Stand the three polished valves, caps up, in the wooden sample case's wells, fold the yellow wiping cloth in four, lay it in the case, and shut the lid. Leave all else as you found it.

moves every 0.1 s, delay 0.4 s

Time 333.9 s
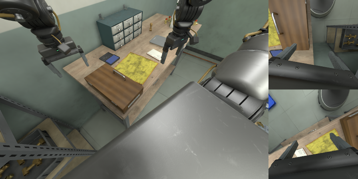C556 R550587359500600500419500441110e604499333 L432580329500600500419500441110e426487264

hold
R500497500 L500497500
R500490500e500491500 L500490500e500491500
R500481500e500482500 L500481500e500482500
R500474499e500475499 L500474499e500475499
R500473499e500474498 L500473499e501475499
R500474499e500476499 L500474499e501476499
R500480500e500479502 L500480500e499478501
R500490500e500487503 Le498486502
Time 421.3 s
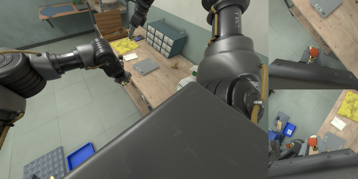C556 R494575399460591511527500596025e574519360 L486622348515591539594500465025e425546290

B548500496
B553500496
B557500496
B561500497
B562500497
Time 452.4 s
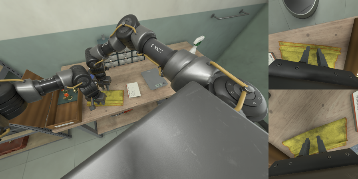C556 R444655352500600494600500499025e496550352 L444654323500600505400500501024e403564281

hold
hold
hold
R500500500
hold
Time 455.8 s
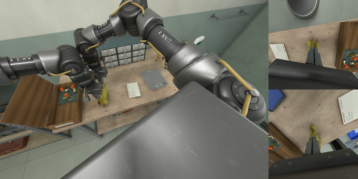C556 R445628345499600492599500489002e503535355 L442628318500600503401500512001e398534278

R502498441495529503500e492510497 L480498456494530504500
R496498440495529503500e484509492 L475499458494529505500e493479488
R487500442495528504500e475510486 L468500461495528505500e492478485
R475501448496526504500 L459501466495525505500e485483481
R464503455496522504500 L453503471496522505500e479494478
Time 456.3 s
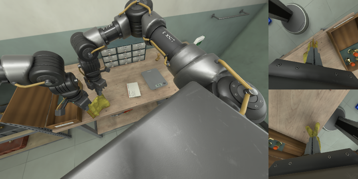C556 R448626318491599487583500445002e504540356 L433626296496600494417500556001e389529270

R455504464496518504500 L447505478496517505500e476498476
R451506471497515505500 L445506483497514505500
R450506475498513505500 L444506487497513505500
R450506478499512505500 L445506488498512506500
R450507481500512505500 L446507492500512506500
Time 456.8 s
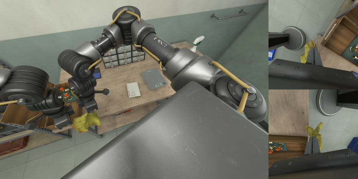C556 R438626293479597486554499416002e489544346 L415626279484598490448500585001e381523261

R451509488501511506500 L449509497502511506500
R458514505506508506500 L457514513506508506500
R466519524510505506500e487505483 L467518528510505506500
R477522540514503506500 L479521541513502506500
R484521546514501505500 L488521546514501505500
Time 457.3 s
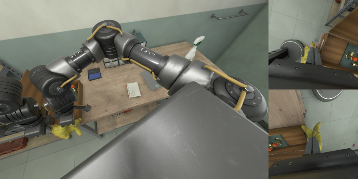C556 R414629282470595489535500406002e475550331 L389629273474596491466499594001e370525247

R489521544512500504500 L492521545512501504500e501528511
R490521540509500503500 L492520540509500503500e500532509
R491520533 L493520534506500501500e501528508
R491519529 L493519530e505523512
R492518528501500500500 L494518529
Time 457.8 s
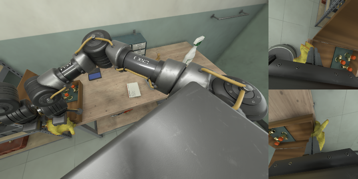C556 R400639294461592507528519406002e472554326 L375639288465593509473481594001e368536248

R494518527 L495517528
R494517527 L495517527
R493517526 L494517526
R493518525 L493518526
R493518525 L493518526
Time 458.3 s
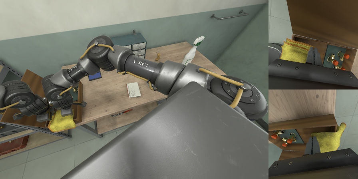C556 R396648310459591512528525407002e473560328 L371648303464592514473475593001e370547254

R494516523 L494516524
R495513520 L495513520
R497508512 L498508512
hold
R499500500 L500499501
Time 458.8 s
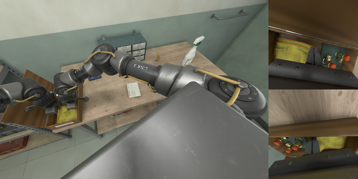C556 R392657322460591512528525407002e474567328 L368657315464592514473475593001e376555261

hold
hold
L500500500
hold
R500499500500500500518 L500500500500500500518
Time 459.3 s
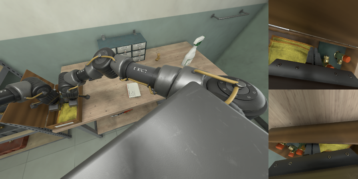C556 R391660326459591513528525407002e474569327 L367660320464592515473475593001e378558263

hold
hold
hold
hold
R501500500
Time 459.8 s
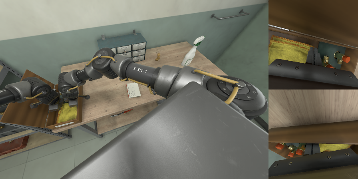C556 R391660326459591512528525407015e474569327 L367660320464592515473475593001e378558263

R501495499 L500494499
R501485499e500486504 L500484498
R500474499e501477506 L500473498
R500466498 L501467497500500501500
R502464500500501501500 L501463497501501500500
R503464506 L500459497502502499500
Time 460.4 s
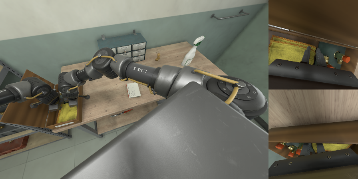C556 R391659326459591512528525407020e474567328 L367658319464592515473475593019e377556262

R508472521 L498452498504506497514
R512482537 L497443499507513495500
R518492553 L496435500511518493500
R521498562e524496527 L495431500513522491500
R522500565e524496524 L494429500515524490500
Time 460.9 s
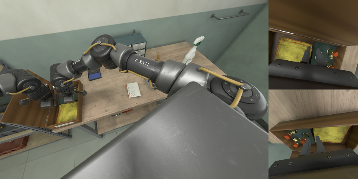C556 R392643327458590513526526407020e476555333 L367641318465592518475473593019e372543257

R521500563 L492428499516525489500
R517500552 L486431496517526489500
R513500540 L477437491518527490500e484498437
R508500524 L464452486520527491500e487508443
L451468481522526491500e489518452
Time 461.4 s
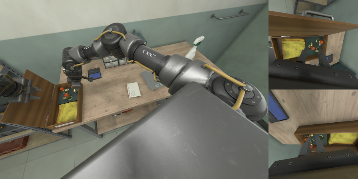C556 R400640354459590513527525407020e487553345 L364610318486589543500456590033e359529228

R500500502 L445490478523524492500
L444509477525523493500
L452529481526521494500
L463546486526520495500
L478554492524517496500
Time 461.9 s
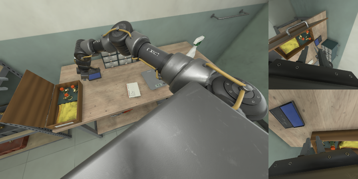C556 R405640368458590513527525407020e490554348 L349586312524570567526429565033e353533203

L490555499520514497500
L499547504514509497500
L507534510508504498500
L509519511503501499500
L507507507
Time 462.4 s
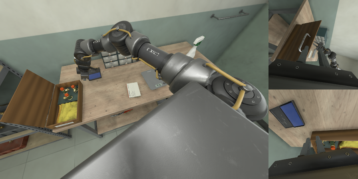C556 R405640368459590513526526407020e491554348 L331602305553537577534408520033e353560210

hold
hold
hold
hold
hold
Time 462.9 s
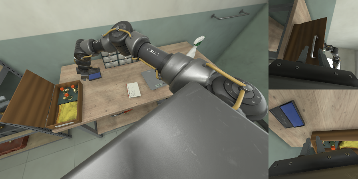C556 R405640368459590513526526407020e490554347 L333613308558528577533406509033e355570218

hold
hold
L505502506500500500496
L510504512
L515506518
L515506519
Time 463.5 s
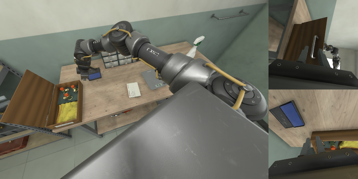C556 R405640368459590513526526407020e490554347 L333614308558528577533406509033e355570218

L514506518
L512505514
L507503508
hold
hold
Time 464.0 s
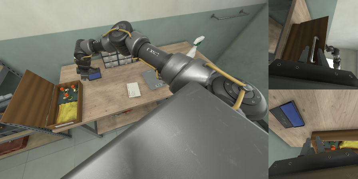C556 R405640368459590513526526407020e490554347 L338616315558528577533406509029e356571221

L500500500500500500470
hold
hold
L500499500
hold
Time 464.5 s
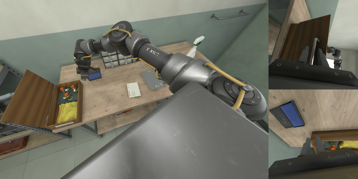C556 R405640368459590513526526407020e490554348 L340617318558528577533406509029e357572222

hold
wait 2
L504497501500500504500
L510494503498500509500
L520491506496500517500
L529489508494500523500
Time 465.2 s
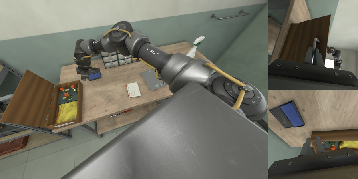C556 R405640368459590513526526407020e490554347 L340617318558528577533406510008e357572222

L538490510493500528500
L543491511491501531500
L546497512490502533500
L546503512490502534500
L545509512490501534500e514463538
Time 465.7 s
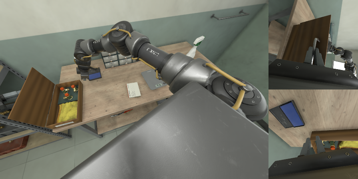C556 R405640368459590513527526407020e490554348 L350614321545551574559421518008e353555215

L543515511490501534500e521467551
L540520510490501534500
L536525510489501533500
L531529508489501532500e539502570
L526530507490501529500
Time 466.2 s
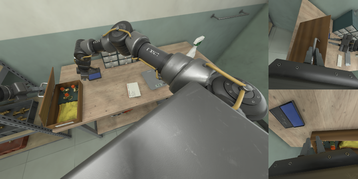C556 R405640368459590513527526407020e490554348 L371617327506578562591470528008e358536228

L521530505491501526500
L516528504492501523500e545522553
L512525503493500519500e537530540
L509521502494500515500
L506517501495500511500
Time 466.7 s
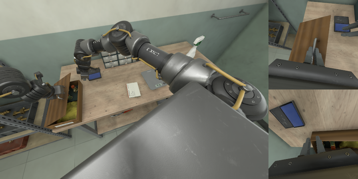C556 R405640368459590513526525407020e490554347 L385629331464579550593524528008e377535260

L504513500496500508500
L502509500497501506500
L502507500498501504500
L501505499498501502500
L501504499499500501500
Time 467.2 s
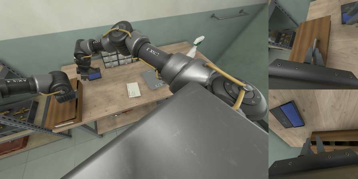C556 R405640368459590513526526407020e490554347 L389639332444570544583550525008e393547276

L501503499499500501500
L501503500499500501500
L501502500499500501500
hold
L501502500499500500500
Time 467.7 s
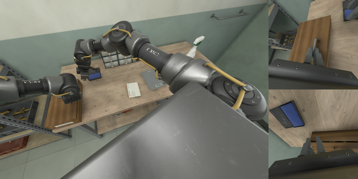C556 R405640368459590513526526407020e490554347 L390641332440568543580555524008e397550278

L501502500499500501500
L501502500
L501502500499500501500
hold
L501503500499500501500
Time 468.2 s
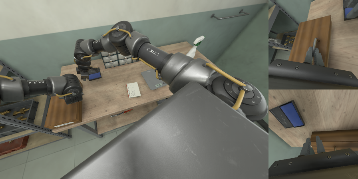C556 R405640368459590513526526407020e490554348 L390642332438566542578558524008e398551280

hold
hold
L500499500500500500500
hold
hold
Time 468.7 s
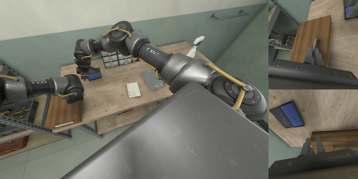C556 R405640368459590513526526407020e490554348 L390642333437566542577559524008e399552280

hold
L501498499
hold
hold
hold
L500499500500500501521
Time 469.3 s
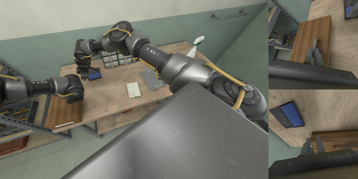C556 R405640368459590513526526407020e490554347 L390642332437566542577559524008e399551280

L500500500
hold
hold
L500501500500500500500
hold
hold
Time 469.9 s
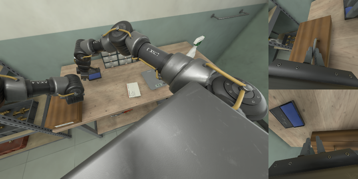C556 R405640368459590513526526407020e490554347 L390642332437566542577559524024e399551280

L504496497499500500500
L510491493499500500525
L513477490e510475504
L509462489e514452503
L501448490e511441498
